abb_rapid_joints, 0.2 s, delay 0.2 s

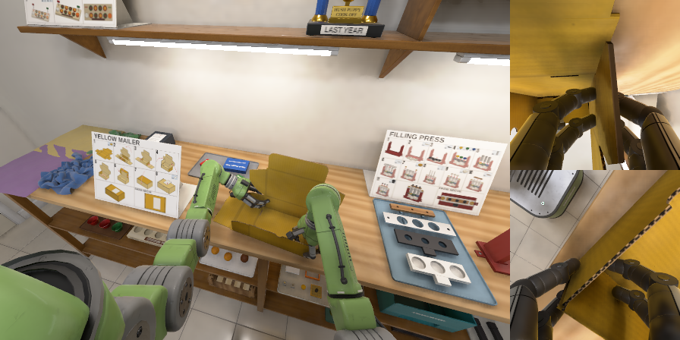R joints -19 -19 84 46 55 -142 36, 474 -64 37, 1 1 -100, 78 62 2, 27, tips 18 -24 146, 18 19 144, -18 28 141, -18 -18 145. L joints 14 35 19 37 106 -127 -148, 625 115 44, 1 -87 -49, 99 -4 10, 0, tips 19 8 145, 18 -4 145, -18 -3 145, -18 9 146. Torso joints 646. Base. Camera 114 23 681, 72 19 -66, 26 -97 0
T_ROB_R: MoveAbsJ [-18.6,-19.2,84.1,45.9,55.4,-141.7,35.6], vmax, fine, tool0;
T_ROB_R: g_MoveTo 27.4;
T_ROB_R: Set_thumb [18.0,-24.0,145.9];
T_ROB_R: Set_index [18.4,19.4,143.7];
T_ROB_R: Set_middle [-18.4,27.5,141.2];
T_ROB_R: Set_ring [-18.4,-17.9,145.0];
T_ROB_L: MoveAbsJ [14.2,34.7,18.5,37.1,105.5,-127.3,-147.8], vmax, fine, tool0;
T_ROB_L: g_MoveTo 0.0;
T_ROB_L: Set_thumb [18.6,7.7,145.3];
T_ROB_L: Set_index [18.4,-4.3,145.3];
T_ROB_L: Set_middle [-18.4,-3.3,145.2];
T_ROB_L: Set_ring [-18.4,8.7,146.2];
Set_torso [646.5];
Set_base [0.0,0.0,0.0];

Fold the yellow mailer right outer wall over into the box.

T_ROB_R: MoveAbsJ [-18.3,-18.8,83.5,45.3,55.7,-141.3,35.2], vmax, fine, tool0;
T_ROB_R: g_MoveTo 31.3;
T_ROB_R: Set_thumb [19.1,-29.1,147.3];
T_ROB_R: Set_index [18.4,18.9,143.7];
T_ROB_R: Set_middle [-18.4,17.0,140.4];
T_ROB_R: Set_ring [-18.4,-10.4,143.0];
T_ROB_L: MoveAbsJ [13.9,34.3,18.5,37.3,105.5,-127.3,-147.9], vmax, fine, tool0;
T_ROB_L: g_MoveTo 0.1;
T_ROB_L: Set_thumb [18.5,-18.8,128.5];
T_ROB_L: Set_index [18.4,33.8,116.3];
T_ROB_L: Set_middle [-18.4,33.7,116.2];
T_ROB_L: Set_ring [-18.4,-33.3,116.0];
